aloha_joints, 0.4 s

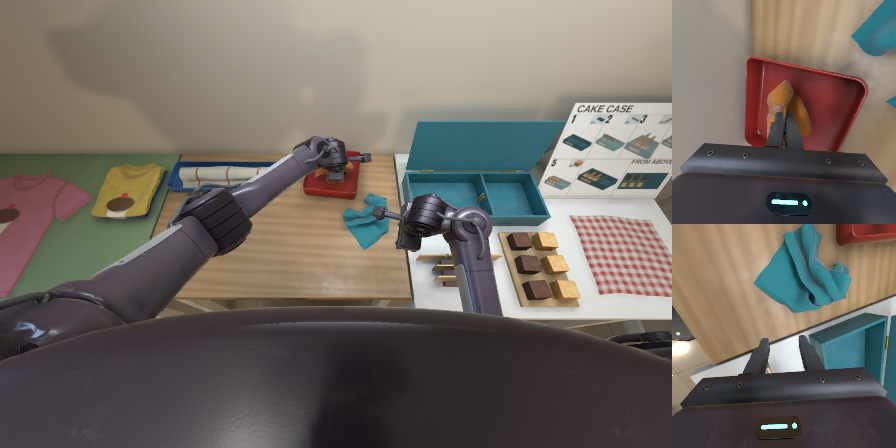R joints -6 6 0 110 -67 -84 -10, 430 -180 111, 27 0 -96, 94 -19 27, 42. L joints 52 -2 -63 34 -25 -40 -12, 693 -7 72, 52 -6 -85, -85 3 -52, 3. Torso joints 864. Base. Head 0 62. Camera 120 -1 756, 47 0 -88, 0 -100 0
[0.916, -0.043, -1.097, 0.593, -0.435, -0.696, -0.216, 0.03, -0.102, 0.109, -0.004, 1.914, -1.164, -1.465, -0.169, 0.38, 0.864, 0.000, 0.000, 0.000, 0.000, 1.082]

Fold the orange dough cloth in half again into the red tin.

[0.872, -0.065, -1.083, 0.540, -0.471, -0.697, -0.220, 0.00, -0.101, 0.110, -0.005, 1.913, -1.164, -1.465, -0.168, 0.38, 0.864, 0.000, 0.000, 0.000, -0.001, 1.081]
